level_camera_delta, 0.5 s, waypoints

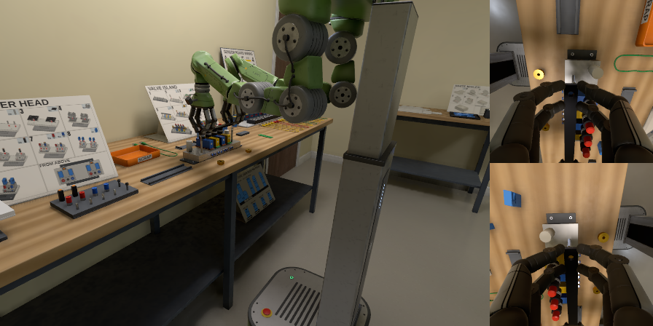R -45 267 1302, 0 100 -1, 84 0 -54, 16, tips 18 -17 145, 18 16 145, -18 16 145, -18 -17 145. L -160 267 1126, 0 100 0, -84 0 54, 16, tips 18 15 146, 18 -17 146, -18 -17 145, -18 15 145. Base. Camera 397, 1 34 94, 100 -4 0

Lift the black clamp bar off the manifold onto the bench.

R555512466500500500485t500513494i500479491m500479491r500521491 L554512466500500500485t500484493i500521491m500521491r500481491 B500500500
